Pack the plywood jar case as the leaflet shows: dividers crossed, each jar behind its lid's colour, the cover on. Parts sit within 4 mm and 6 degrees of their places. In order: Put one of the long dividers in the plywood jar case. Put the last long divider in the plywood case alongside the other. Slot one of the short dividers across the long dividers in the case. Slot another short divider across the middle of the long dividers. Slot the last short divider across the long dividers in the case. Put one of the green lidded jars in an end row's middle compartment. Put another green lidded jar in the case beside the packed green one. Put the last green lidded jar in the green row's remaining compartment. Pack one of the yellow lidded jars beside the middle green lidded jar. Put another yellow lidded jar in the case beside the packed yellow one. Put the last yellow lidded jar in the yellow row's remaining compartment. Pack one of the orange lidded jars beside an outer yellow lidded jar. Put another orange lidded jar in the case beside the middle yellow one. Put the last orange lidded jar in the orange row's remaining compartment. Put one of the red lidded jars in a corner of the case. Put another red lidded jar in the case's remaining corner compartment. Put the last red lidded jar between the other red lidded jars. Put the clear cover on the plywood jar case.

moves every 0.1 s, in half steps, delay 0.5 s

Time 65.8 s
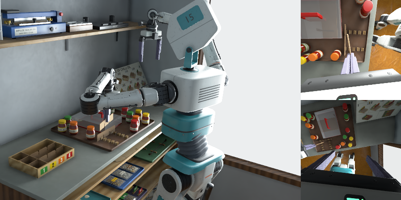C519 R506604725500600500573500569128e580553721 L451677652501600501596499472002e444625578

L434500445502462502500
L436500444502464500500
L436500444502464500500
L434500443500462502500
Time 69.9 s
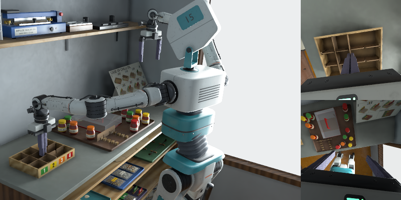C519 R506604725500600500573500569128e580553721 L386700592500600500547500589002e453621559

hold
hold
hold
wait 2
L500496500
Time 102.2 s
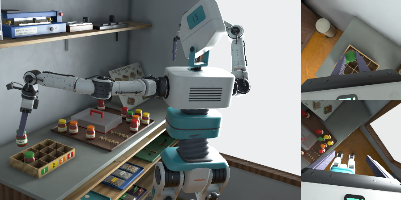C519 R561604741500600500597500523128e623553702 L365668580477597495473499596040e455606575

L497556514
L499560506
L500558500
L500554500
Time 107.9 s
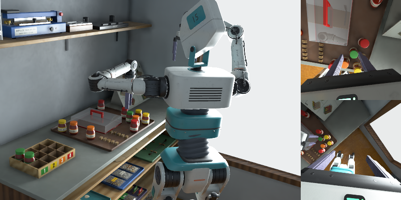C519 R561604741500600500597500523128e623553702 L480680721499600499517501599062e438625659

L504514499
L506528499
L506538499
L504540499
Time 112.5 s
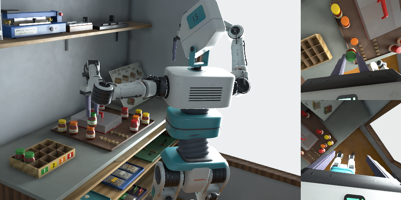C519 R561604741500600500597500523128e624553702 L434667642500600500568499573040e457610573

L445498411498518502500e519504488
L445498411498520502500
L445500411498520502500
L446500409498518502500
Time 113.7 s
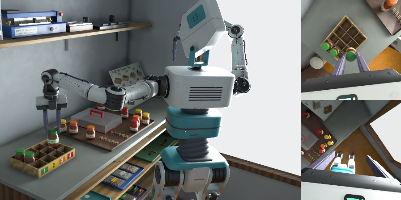C519 R561604741500600500597500523128e624552702 L399667582501600501592499540040e471611563

hold
hold
L500498500
L500502500
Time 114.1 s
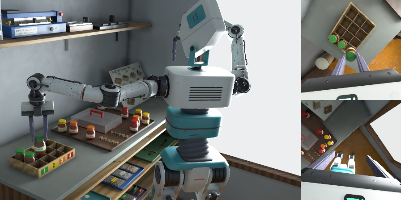C519 R561604741500600500597500523128e624552702 L390669567501600501595499530040e464610567

L498522500
L496542499
L496554499500502500500
L500558500
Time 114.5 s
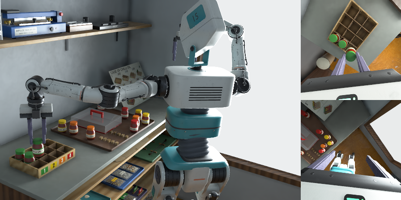C519 R561604741500600500597500523128e624552702 L389670567500600500596500529040e464611567

L500556500
L500552500
L500542500
L500530500
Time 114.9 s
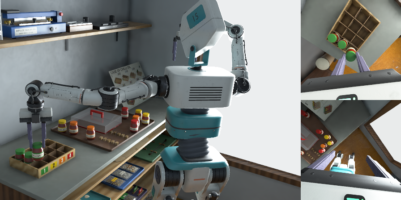C519 R561604741500600500597500523128e624552702 L388677566500600500596500529040e463614567

L500516500
hold
hold
hold
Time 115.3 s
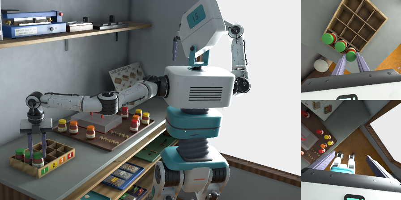C519 R561604741500600500597500523128e624552702 L388689566500600500596500528040e463619567

L500500502500500500522
hold
hold
hold
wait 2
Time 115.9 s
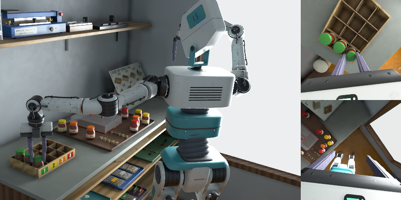C519 R561604741500600500597500523128e624552702 L388692566500600500596500528040e463621567

L500490498
L500470500
L500448508
L501434525500498500500
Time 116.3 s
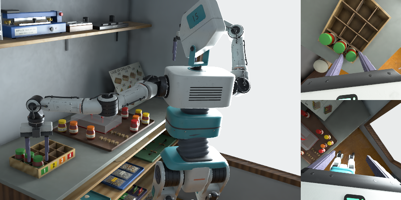C519 R561604741500600500597500523128e624552702 L388692566500600500596500528062e463621567

L499444551500494500500
L500472580500492500500
L500494596500492500500
L499502602502492500500
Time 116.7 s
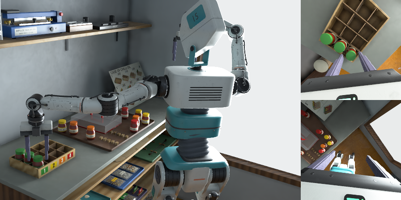C519 R561604741500600500597500523128e624552702 L388690566500600500596500528062e463620567

L499502602502492498500
L499500602500492498500
L499500602500492500500
L499500600502492500500e467508530
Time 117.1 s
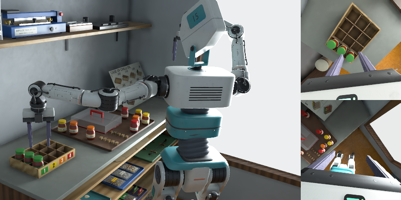C519 R562604741500600500597500523128e624552702 L388678574500600500595501531062e463615568

L501500600502492498500
L499500600502492500500
L499500600500492500500
L499500600500492500500
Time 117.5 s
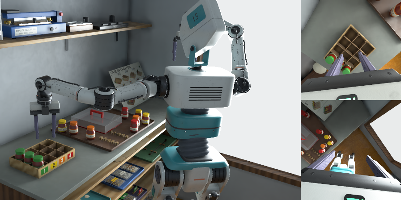C519 R561604741500600500597500523128e624552702 L388678599500600499593500537062e458615572

L499500602502492500500
L499500602502490500500
L499500600500490500500
L499500600500492500500
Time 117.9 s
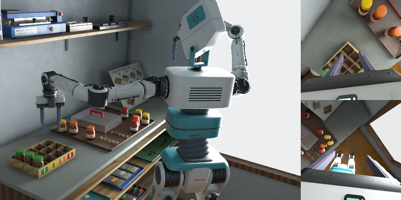C519 R561604741500600500597500523128e623553702 L388678621500600500590500543062e450616579

L499502600502492500500
L500502596502492500500
L500508578500494500500
L500522549
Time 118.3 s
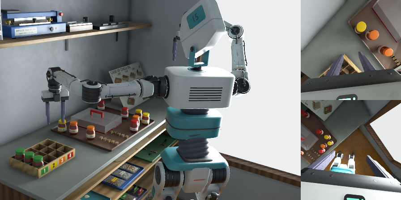C519 R561604741500600500597500523128e623553702 L388678641500600500588500548062e442615591

L499524522
L499512506
hold
hold
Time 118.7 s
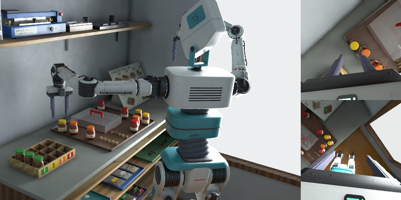C519 R561604741500600500597500523128e623553702 L388679663500600500584500554062e435615607

L502512500
L502526500
L502536498
L502540498
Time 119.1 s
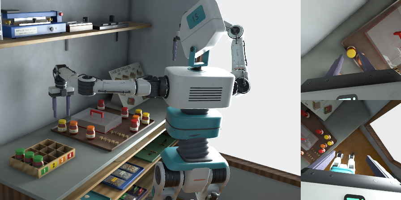C519 R561604741500600500597500523128e623553702 L388682672500600499583500556062e434616613

L500532500
L500522500
hold
hold
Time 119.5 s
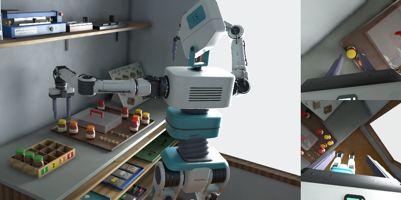C519 R561604741500600500597500523128e624553702 L388685672500600500583500556062e434616613

hold
L500500500500498500460
L500500500500498500460
L500500500500500500460
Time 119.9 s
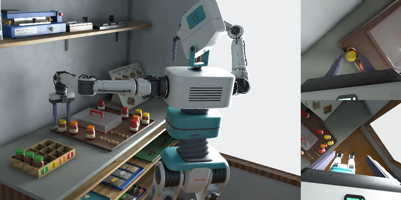C519 R561604741500600500597500523128e624553702 L388692672500600500583500556062e434616613

hold
L500500500500500500460
L500500500500500500490
L500500500500500500490
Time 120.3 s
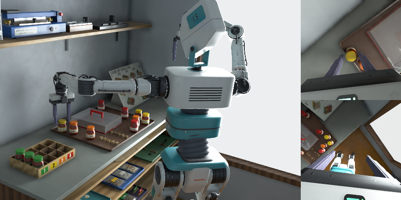C519 R561604741500600500597500523128e624553702 L388692672500600500583500556062e434616613

L500500500500500500490
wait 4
L500478500
L500454500
L500428500
L501412496
L499410477500502500500
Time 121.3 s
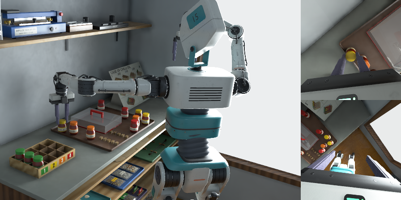C519 R561604741500600500597500523128e623553702 L388692672500600500583500556040e434616613

L496420452500506500500e506502473
L495450425500508500500e512506453
L495478407500510500500e519506439
L495494399500510498500e524506434
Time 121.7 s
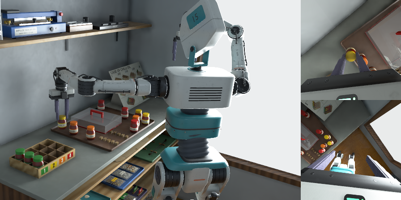C519 R561604741500600500597500523128e623553702 L388683672500600500583500556040e434616612

L495500397498510498500e526504436
L495500397498510500500e531504441
L495500399500512500500
L493500398500512500500e535490448
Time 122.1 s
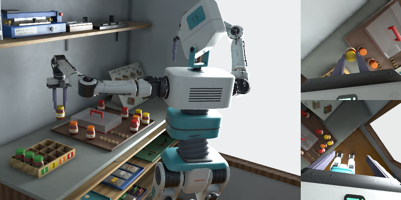C519 R561604741500600500597500523128e623553702 L388667662499600500585501553040e436616606

L493498398498510500500
L495498399498510500500
L493500398500510502500e533480460
L493500396500510502500e530478463
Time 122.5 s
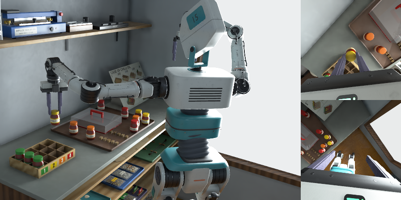C519 R561604741500600500597500523128e623553702 L386667640500600500589500546040e442617592

L493496396498510500500
L494500403500510500500
L495506409500508502500
L495516436498506502500
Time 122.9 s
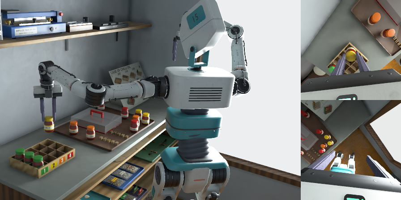C519 R561604741500600500597500523128e623553702 L385666620500600500592500539040e449615581

L498524463498504500500
L499518485
hold
hold
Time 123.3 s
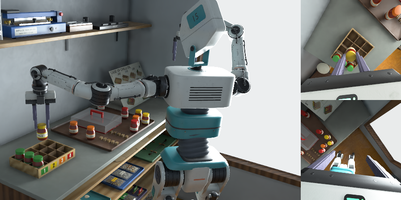C519 R561604741500600500597500523128e624552702 L384667595500600501595500531040e455612575

hold
L500520500
L500544500500498500500
L500556500
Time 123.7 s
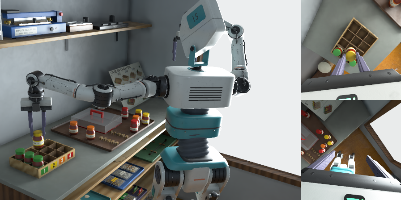C519 R561604741500600500597500523128e624552702 L383671585500600500596500528040e456613573

L500556500
L500556500
L500552500
L500542500
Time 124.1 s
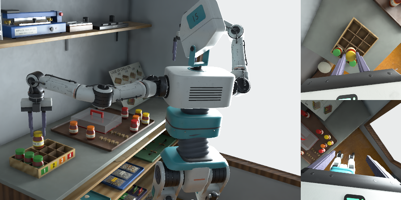C519 R561604741500600500597500523128e624552702 L383672585500600500596500528040e457614573

L500530500
L502514500
L500504500
L500500500
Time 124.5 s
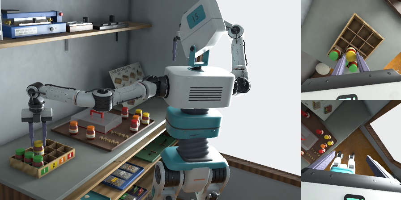C519 R561604741500600500597500523128e624552702 L383685585500600500596500529040e457618573

hold
L500500500500500500522
hold
hold
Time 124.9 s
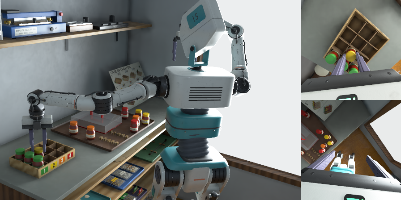C519 R561604741500600500597500523128e624552702 L383692585500600500596500529040e457621573

hold
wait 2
L500496500
L500478500
L504456503
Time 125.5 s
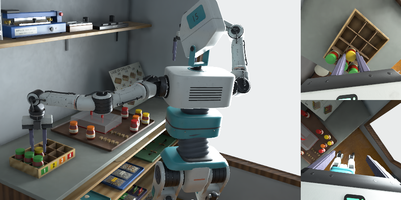C519 R561604741500600500597500523128e624552702 L383692585500600500596500529043e457621573

L514440519
L529438539
L546460561
L559486578
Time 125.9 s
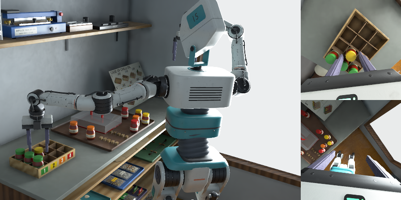C519 R561604741500600500597500523128e624552702 L383692585500600500596500529062e457621573

L566500585
L567502588e512508490
L567502588e505512497
L565502587e498510502
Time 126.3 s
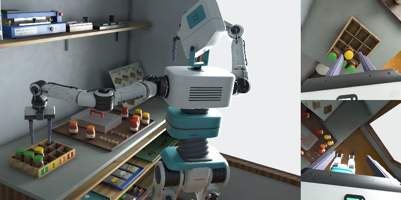C519 R561604741500600500597500523128e624552702 L386680590500600500596501529062e459617571

L565502587
L565502587
L565500587
L567500588e473504523
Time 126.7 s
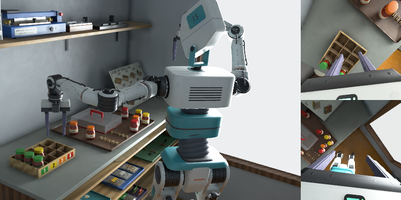C519 R561604741500600500597500523128e623553702 L400678607499600499596501529062e463617567

L567500588e465504531
L565502587e459502538
L566502585e455498548
L566500585e452496553
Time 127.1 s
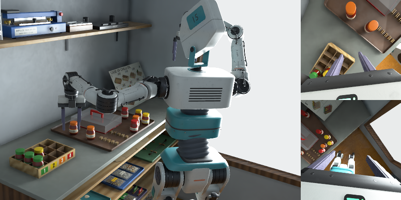C519 R561604741500600500597500523128e623553702 L414678626499600499596501529062e462617568

L566500585e452498563
L566500585e450500573
L565500587e450498583
L566500585
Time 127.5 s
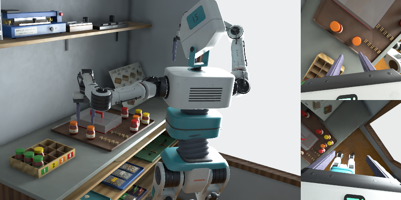C519 R561604741500600500597500523128e623553702 L429679645499600499596501529062e454618575

L566500585
L566500585
L563500587
L563500587
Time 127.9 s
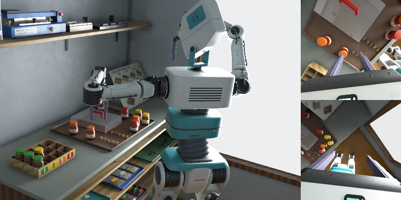C519 R561604741500600500597500523128e623553702 L441678661499600499596501529062e443617589

L566500585
L566500585
L566500585
Re498500500 L566500585e522494607
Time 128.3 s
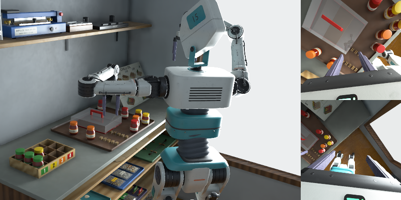C519 R561604741500600500597500523128e623553702 L457679683499600499596501529062e434616612

L566500585e531490605
L564500585
L564500583
L559504578
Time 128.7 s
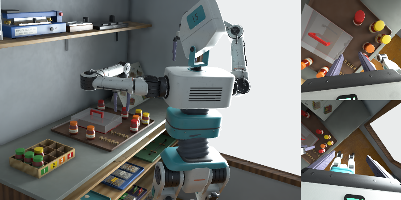C519 R561604741500600500597500523128e623553702 L472679701499600499596501529062e432616638

L541516556
L522526531
L507520514
hold
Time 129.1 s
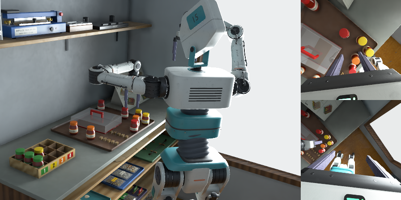C519 R561604741500600500597500523128e623553701 L486679720500600499596501529062e439615662

hold
hold
L500522500
L500544500
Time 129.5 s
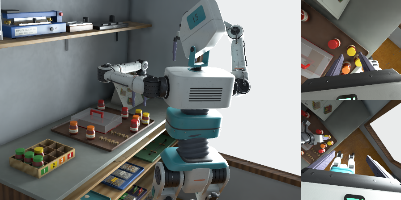C519 R562604741500600500597500523128e623553701 L496682733500600499596501529062e447616676

L498548500
L500536500
L500520500
hold
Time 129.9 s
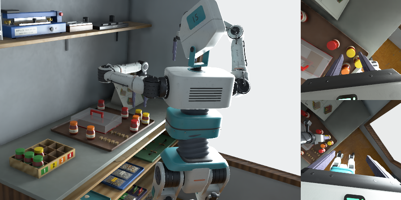C519 R561604741500600500597500523128e623553701 L496683733500600500596500529062e447617676

hold
L500500500500500500460
L500500500500500500460
L500500500500500500460
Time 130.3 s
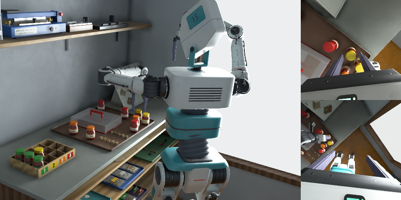C519 R561604741500600500597500523128e623553702 L496691733500600500596500529062e448621676

hold
L500500500500500500460
L500500500500500500490
L500500500500500500490
L500500500500500500490
hold
